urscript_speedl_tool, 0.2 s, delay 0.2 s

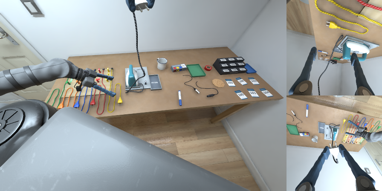R -7 63 325, -13 92 37, -90 4 -43, 33. L -197 469 389, 68 71 18, -26 0 97, 124. Camera 1415, 0 83 56, 100 0 0

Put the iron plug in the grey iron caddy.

speedl(in_tool([0.000, 0.000, -0.002, -0.01, 0.01, 0.01]), a=5) # right
rq_move(255) # right
speedl(in_tool([0.002, -0.001, 0.005, -0.01, 0.01, 0.00]), a=5) # left
rq_move(125) # left
